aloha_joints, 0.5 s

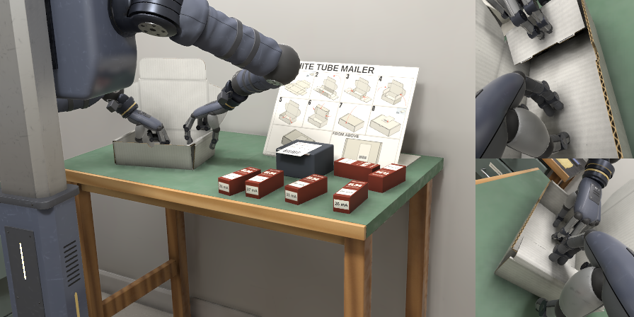R joints 58 32 -82 76 -70 50 109, 509 -46 865, -1 16 -99, -8 98 16, 55, tips 15 14 125, 24 82 125, 7 87 126, -10 40 66, -21 39 60. L joints 22 29 -36 90 59 -61 -39, 500 124 818, 2 -1 -100, -44 90 -2, 29, tips 14 -25 125, 24 -70 126, 6 -69 125, -9 -40 66, -21 -39 60. Torso joints 780. Base. Camera -1080 -984 1355, 85 44 -28, 45 -89 -4
[0.389, 0.514, -0.635, 1.568, 1.025, -1.057, -0.677, 0.31, 0.014, -0.025, 0.125, 0.024, -0.070, 0.126, 0.006, -0.069, 0.125, -0.009, -0.040, 0.066, -0.021, -0.039, 0.060, 1.009, 0.552, -1.432, 1.334, -1.216, 0.869, 1.907, 0.58, 0.015, 0.014, 0.125, 0.024, 0.082, 0.125, 0.007, 0.087, 0.126, -0.010, 0.040, 0.066, -0.021, 0.039, 0.060, 0.780, 0.000, 0.000, 0.000]

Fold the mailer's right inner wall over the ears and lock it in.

[0.377, 0.510, -0.636, 1.537, 1.039, -1.035, -0.713, 0.38, 0.016, -0.018, 0.126, 0.024, -0.070, 0.126, 0.006, -0.069, 0.125, -0.009, -0.040, 0.065, -0.021, -0.039, 0.060, 1.010, 0.537, -1.440, 1.311, -1.222, 0.879, 1.906, 0.52, 0.015, 0.018, 0.125, 0.024, 0.081, 0.125, 0.006, 0.085, 0.126, -0.010, 0.040, 0.065, -0.020, 0.039, 0.059, 0.779, 0.000, 0.000, 0.000]
